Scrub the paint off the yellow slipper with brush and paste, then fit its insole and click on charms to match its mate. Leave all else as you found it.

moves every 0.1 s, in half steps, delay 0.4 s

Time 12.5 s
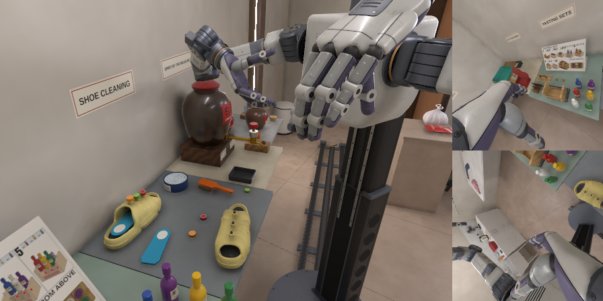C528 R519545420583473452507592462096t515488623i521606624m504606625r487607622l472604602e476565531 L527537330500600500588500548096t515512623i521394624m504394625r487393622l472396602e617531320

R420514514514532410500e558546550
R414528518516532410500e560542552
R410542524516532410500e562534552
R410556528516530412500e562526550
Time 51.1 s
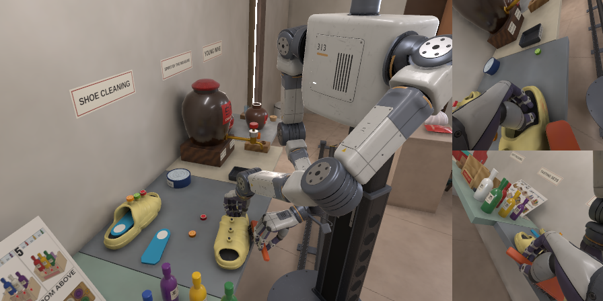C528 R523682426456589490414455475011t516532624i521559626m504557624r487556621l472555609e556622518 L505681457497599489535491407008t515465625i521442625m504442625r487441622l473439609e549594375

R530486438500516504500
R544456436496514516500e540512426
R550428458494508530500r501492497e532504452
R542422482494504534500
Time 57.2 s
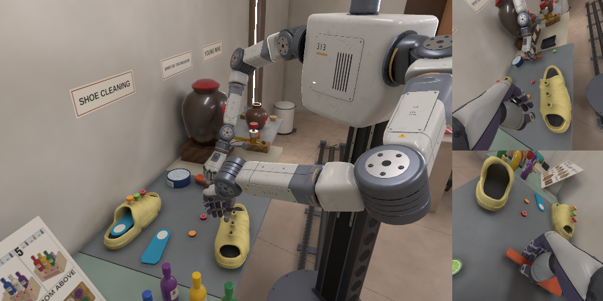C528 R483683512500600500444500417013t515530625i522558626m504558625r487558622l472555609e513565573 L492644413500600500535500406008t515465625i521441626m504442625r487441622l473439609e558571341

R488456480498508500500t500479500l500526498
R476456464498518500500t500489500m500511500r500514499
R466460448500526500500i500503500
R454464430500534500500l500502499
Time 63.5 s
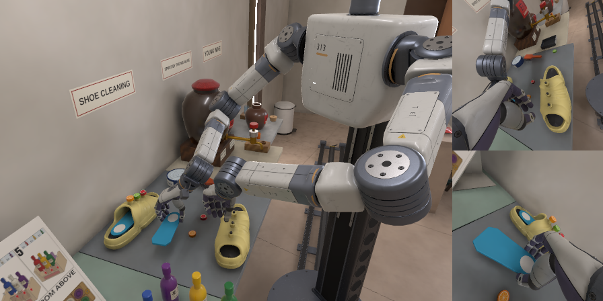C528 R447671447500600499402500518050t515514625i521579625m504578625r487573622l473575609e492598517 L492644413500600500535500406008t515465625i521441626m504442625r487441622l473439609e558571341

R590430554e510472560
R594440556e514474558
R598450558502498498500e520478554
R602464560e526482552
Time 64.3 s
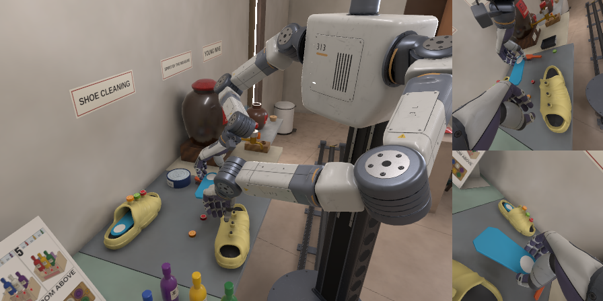C528 R484642469500600499401500516050t515514625i521579625m504578625r487573622l473575609e498586547 L492644413500600500535500406008t515465625i521441626m504442625r487441622l473439609e558571341

R546600526
R524598514e522524496
R512586506500498498500e512522488
R504564504e508516490
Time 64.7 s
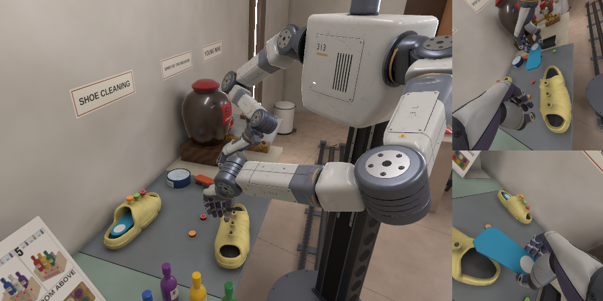C528 R502651479500600499401500516050t515514625i521579625m504578625r487573622l473575609e506587554 L492644413500600500535500406008t515465625i521441626m504442625r487441622l473439609e558571341

R504546502e508514492
R502526502
R500512500
hold
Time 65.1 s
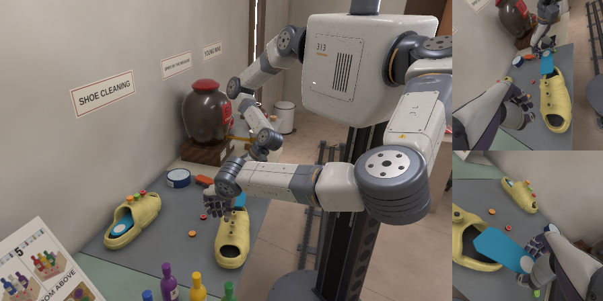C528 R506668481500600499401501515050t515514625i521579625m504578625r487573622l473575609e509592553 L492644413500600500535500406008t515465625i521441626m504442625r487441622l473439609e558571341

hold
hold
R500500500
R500502498
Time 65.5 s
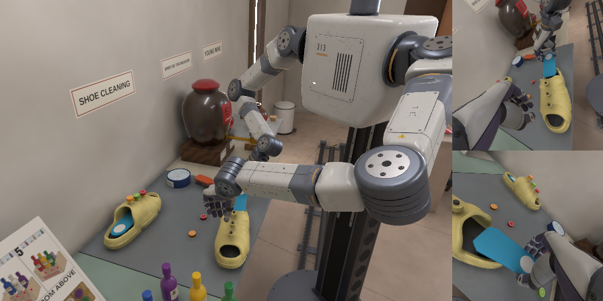C528 R506671481501600499401501515050t515514625i521579625m504578625r487573622l473575609e510593553 L492644413500600500535500406008t515465625i521441626m504442625r487441622l473439609e558571341

R498506486
R494512470
R492516450
R490518440
R490514432
R490508432502500500500e494534438
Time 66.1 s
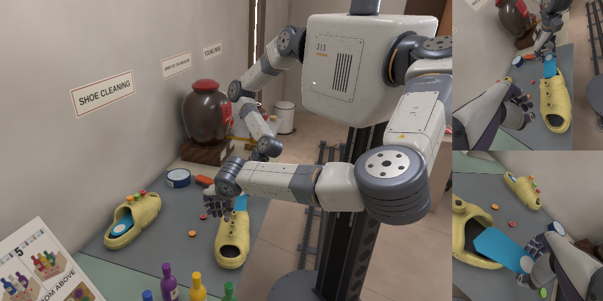C528 R505673479501600499401501515050t515514625i521579625m504578625r487573622l473575609e510595550 L492644413500600500535500406008t515465625i521441626m504442625r487441622l473439609e558571341

R490504436506500500500
R492504446510500500500
R494506460514500498500
R496506474514500498500
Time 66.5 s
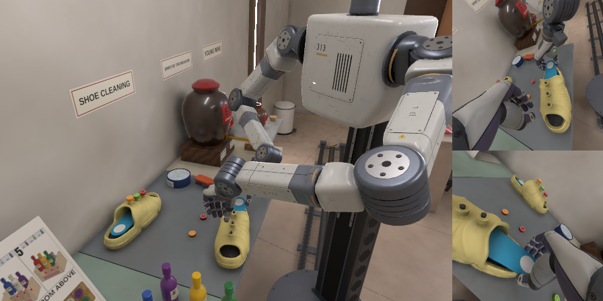C528 R503675466501600500401501515050t515514625i521579625m504578625r487573622l473575609e510602540 L492644413500600500535500406008t515465625i521441626m504442625r487441622l473439609e558571341

R498504486
R500502496504500500500
hold
hold
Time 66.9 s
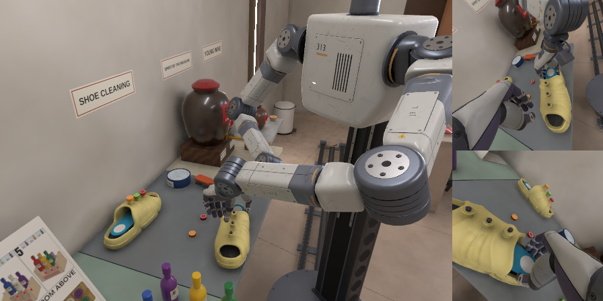C528 R502676458502600508401500515050t515514625i521579625m504578625r487573622l473575609e509607529 L492644413500600500535500406008t515465625i521441626m504442625r487441622l473439609e558571341

hold
Rt500506500i499496500m500498500 L494482496500494500500
R500496500t501500500i500499500m500499500r500501500 L484462490500486500500
R500486500t500498500i500502500m500502500r500502500l500502500 L470446484500472500500
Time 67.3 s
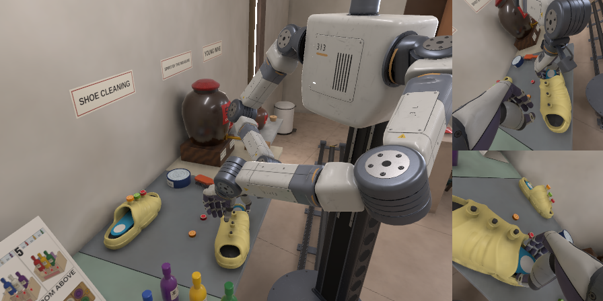C528 R502677457502599510401500515050t515514625i521579625m504578625r487573622l473575609e509608528 L492644413500600500535500406008t515465625i521441626m504442625r487441622l473439609e558571341

R498474500t500496500i500504500m500505500r500505500l500505500 L462442478500458500500e498458484
R488466504t500496500i500505500m500505500r500505500l500505500 L452442474500450500500e496456486
R474464508498498500500t500497500i500503500m500504500r500510500l500508500 L446444470500448500500e492458490
R452468514496492500500t500499500l500507500 L448458472500454500500
R432474520494486500500t500501500r500505500 L454468476500464500500
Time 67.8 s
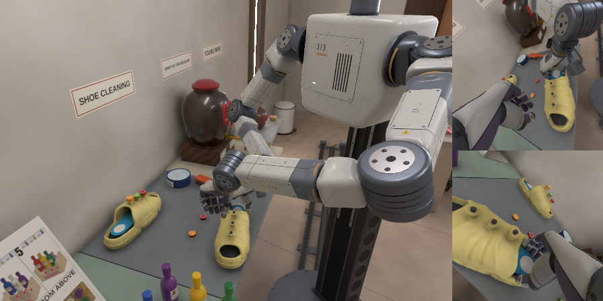C528 R502675457502600510401500515053t515511625i521580625m504579626r487574622l473576609e509607528 L488636411500600500546500411008t515465625i521441626m504442625r487441622l473439609e558565339

R412484526492482500500e460442552 L468488482500478500500
R404494528490482500500e462438552 L480502490
R408512528492482500500 L490508494
R422528524492484500500
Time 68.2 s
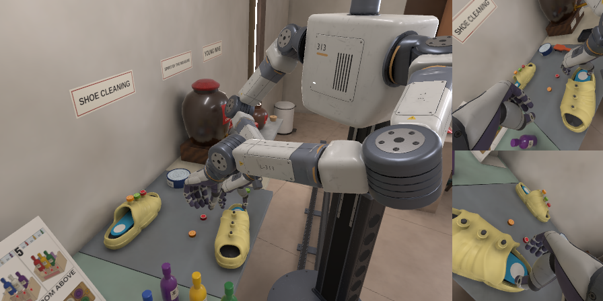C528 R498669459501600509401500513061t515508625i521584625m504584626r487583622l473585609e506604531 L480627406500600500570500429008t515465625i521441626m504442625r487441622l473439609e557560338

R442540518494486500500
R464542512494490500500
R482536506
R494528502
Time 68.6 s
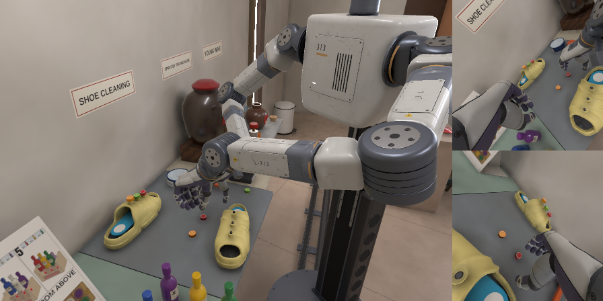C528 R480668464501600503400501501060t515509625i521584625m504584626r487584622l473586609e499593541 L475626404500600500577500436008t515465625i521441626m504442625r487441622l473439609e556559338

R500516500
R500508500
hold
hold
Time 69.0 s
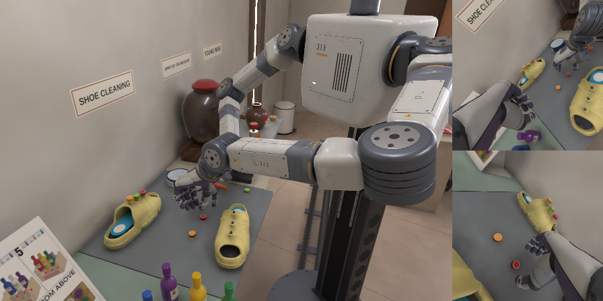C528 R471676466501600500400501493060t515509625i521584625m504584626r487584622l473586609e499591543 L475626404500600500577500436008t515465625i521441626m504442625r487441622l473439609e556559338

hold
R502520500t500504500i500495500m500495500r500495500l500496500
R502540500
R502550500t500505500i500495500m500495500r500495500l500496500e506518482
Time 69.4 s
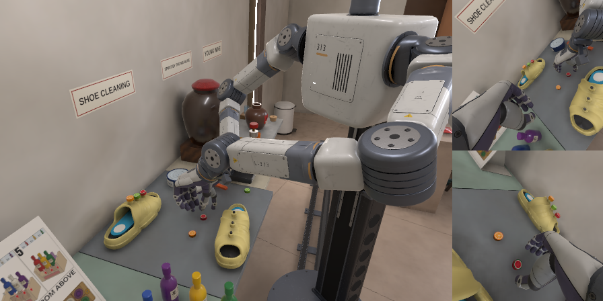C528 R471678466501600500400501494060t515509625i521584625m504584626r487584622l473586609e499592543 L475626404500600500577500436008t515465625i521441626m504442625r487441622l473439609e556559338

R498542500t500504500i500495500m500494500r500495500l500496500e504514484
R500530500t500504500i500495500m500494500r500495500e504510488
R500518500t500504500i500495500m500494500r500495500l500496500e504508494
Rt500504500i500495500m500494500r500495500l500496500e502504496 L500500500
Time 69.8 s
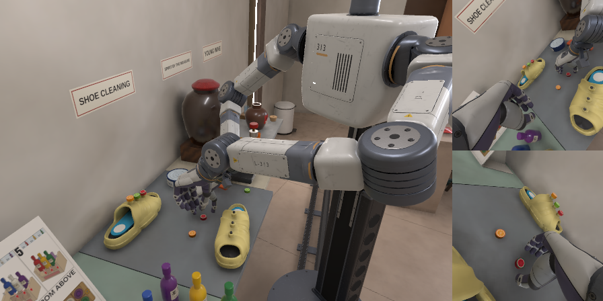C528 R471684466501600500400501494051t515513625i521579625m504579626r487579622l473582609e501594541 L475626404500600500577500436008t515465625i521441626m504442625r487441622l473439609e556559338

Rt500505500i500495500m500494500r500495500
R502502500t500505500i500495500m500494500r500495500l500496500
Rt500505500i500495500m500494500r500495500l500496500
Rt500505500i500494500m500494500r500495500l500496500
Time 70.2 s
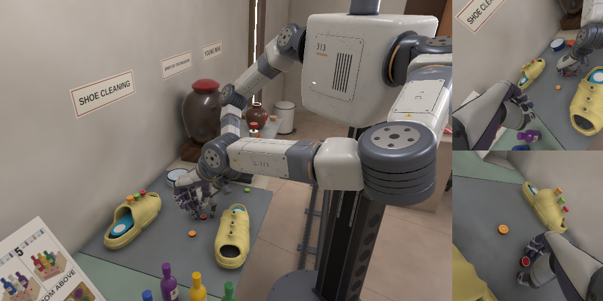C528 R471688466501600500400501494040t515518625i521573625m504572626r487573622l473577609e501596539 L475626404500600500577500436008t515465625i521441626m504442625r487441622l473439609e556559338

Rt500506500i500494500m500494500r500495500l500496500
Rt500506500i500494500m500494500r500495500l500496500
Rt500506500i500494500m500494500r500494500l500495500
Rt500501499i500494499m500499499r500494500l500495500
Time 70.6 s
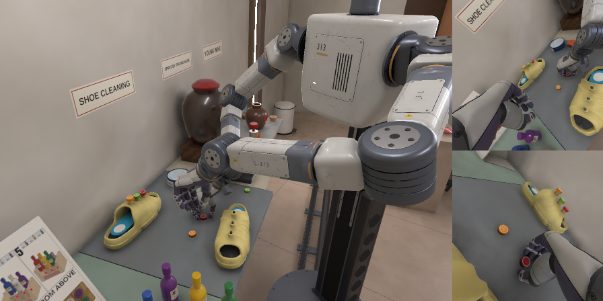C528 R471688466501600500400501494027t515523625i521567626m504564626r487567622l473572609e501596539 L475626404500600500577500436008t515465625i521441626m504442625r487441622l473439609e556559338

Rt500505499i500498499m500498499r500493500l500490500
Rt500510498i500497499m501497499l500490500
Rt501515497i500496499m501496499
Rt501515496i499494498
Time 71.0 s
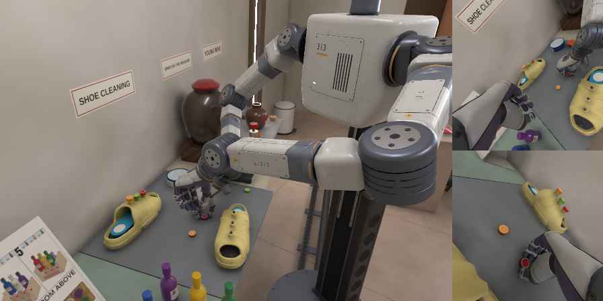C528 R471688466501600500400501494020t515525625i521561626m504560626r487560622l473567609e501596539 L475626404500600500577500436008t515465625i521441626m504442625r487441622l473439609e556559338

R500490500m500495498
R500470498500498500500
R504442490500496502500t500512497
R510420480500492500500e482472516
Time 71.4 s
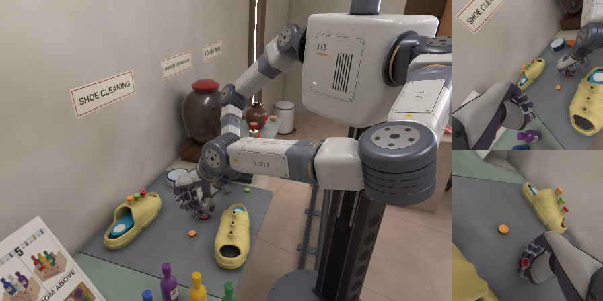C528 R471688466501600500400501494019t516527625i521561626m504561626r487555622l473557609e501596539 L475626404500600500577500436008t515465625i521441626m504442625r487441622l473439609e556559338

R520406464500490500500e478472508
R528398448500486500500e476480494
R540406432500486500500e480496476
R548412420500486500500e480510456
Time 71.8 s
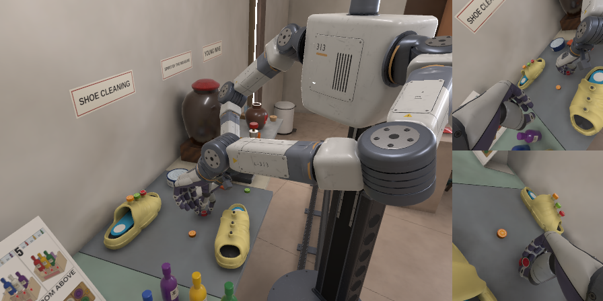C528 R472681465500600500400500492018t516528624i521562626m504561626r487555622l473557609e500594541 L475626404500600500577500436008t515465625i521441626m504442625r487441622l473439609e556559338

R552422408500486500500e482522436
R556436404500486500500e486530420
R558452398500486498500e492534408
R560470398500486498500e498536400
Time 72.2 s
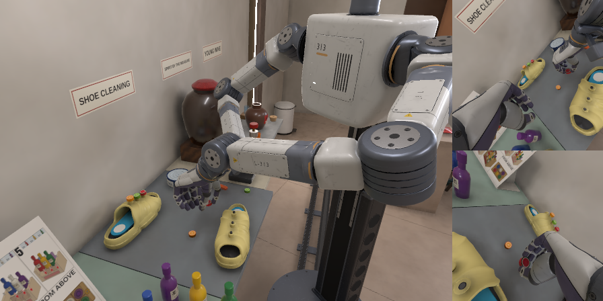C528 R479659452500600499402500482018t516528624i521562626m504561626r487555622l473557609e495591538 L475626404500600500577500436008t515465625i521441626m504442625r487441622l473439609e556559338

R552492408500488500500e506532408
R544516426500490500500
R528528452500494500500
R514532476500496500500
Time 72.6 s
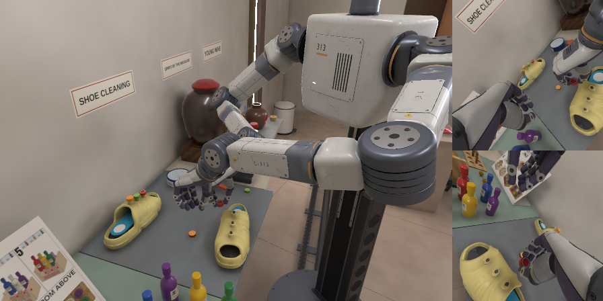C528 R490649433501600499404500473018t516528624i521562626m504561626r487555622l473557609e493597521 L475626404500600500577500436008t515465625i521441626m504442625r487441622l473439609e556559338

R504524492
R502514498
hold
R500502500
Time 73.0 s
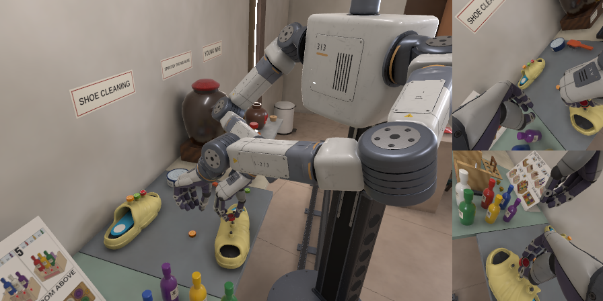C528 R497653421500600500405500468018t516528624i521562626m504561626r487555622l473557609e496602510 L475626403500600500577500436008t515465625i521441626m504442625r487441622l473439609e556559338

hold
hold
hold
Rt499512497i500493498m501493497
R500502500
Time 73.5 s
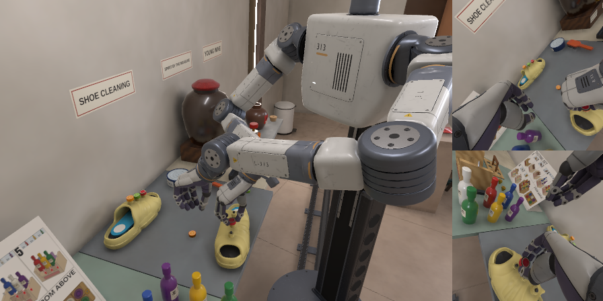C528 R497655421500600500405500468018t516528624i521562626m504561626r487555622l473557609e496603510 L475626404500600500577500436008t515465625i521441626m504442625r487441622l473439609e556559338

R500518500
R498536500
R498544500
R498540500e504504500
R500528500
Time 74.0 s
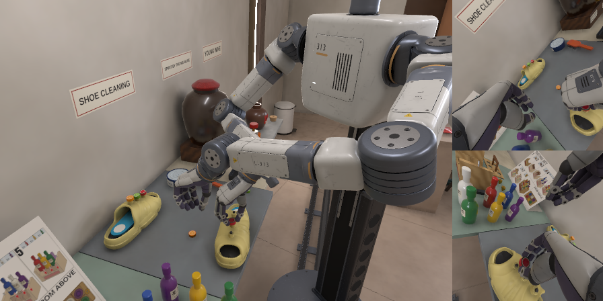C528 R497655421500600500405500468018t515528625i521561626m504561626r487555622l473557609e496603510 L475626404500600500577500436008t515465625i521441626m504442625r487441622l473439609e556559338

R500520500
R500512500
R500510500
Rt501512497
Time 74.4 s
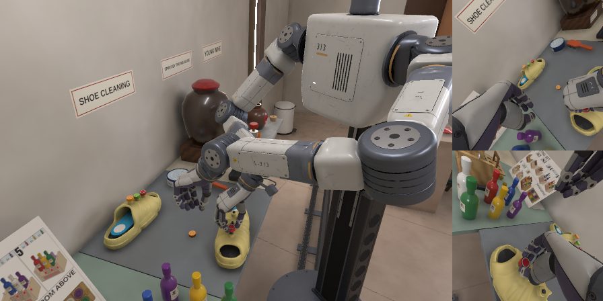C528 R497663421501600500405500468018t515528625i521561625m504561626r487555622l473557609e498604510 L475626404500600500577500436008t515465625i521441626m504442625r487441622l473439609e556559338

hold
hold
Rt501506499i500497499m500497499
R500500502t499500500i500501500m500500501
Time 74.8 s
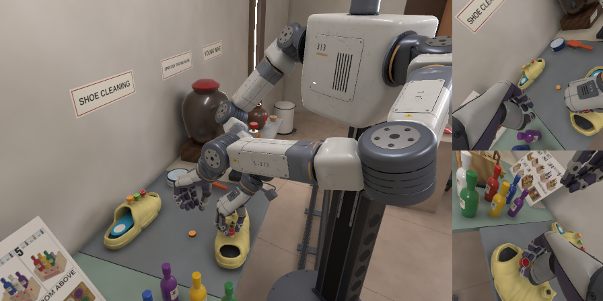C528 R496665421500600500405500468018t515527625i521561625m504561626r487555622l473557609e499604510 L475626404500600500577500436008t515465625i521441626m504442625r487441622l473439609e556559338

Rt500498500i500502500m500502500r500502500l500502500
R500500500t500496500i500504500m500504500r500505500l500505500
R500492500t500491500i500511500m500512499r500511499l500513500
R500480500t500493499r500515500l500512500
R492474498t500498500i500506500m500507500l500510500
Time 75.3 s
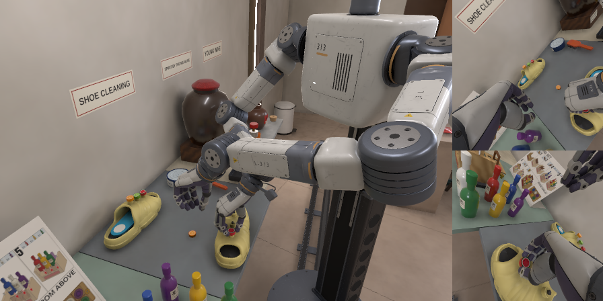C528 R496665421500600500405500468021t515526625i522562626m504562626r487555622l473557609e499604510 L475626404500600500577500436008t515465625i521441626m504442625r487441622l473439609e556559338

R482476498t500502500m500501500r500507500l500507500
R468486496r500503500
R462496494
R470508494
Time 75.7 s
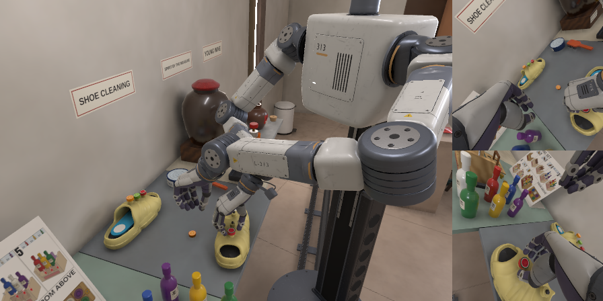C528 R496664421501600500405500468037t515519625i522571626m504571626r487566621l473568610e498604510 L475626404500600500577500436008t515465625i521441626m504442625r487441622l473439609e556559338

R488514496
R500516500
R502518500e500502498
R500524500e502502498
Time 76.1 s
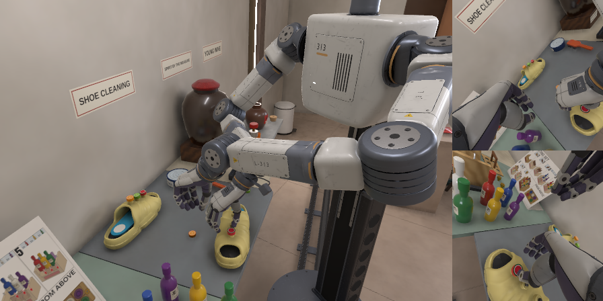C528 R490661420500600500405500468037t515521625i522572626m504573626r487573622l473575610e496602510 L475626404500600500577500436008t515465625i521441626m504442625r487441622l473439609e556559338

R500534502e506506498
R500542504t501501500e510508498
R500546506t502501500
R498546508t504501501
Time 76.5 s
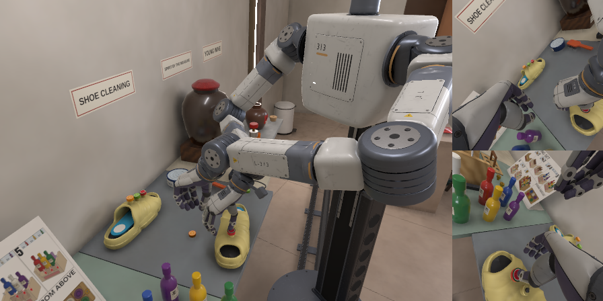C528 R490663420501600499405500468037t514521625i522572626m504573626r487573622l473575610e496602510 L475626404500600500577500436008t515465625i521441626m504442625r487441622l473439609e556559338

hold
Rt506501502
hold
Rt507502503
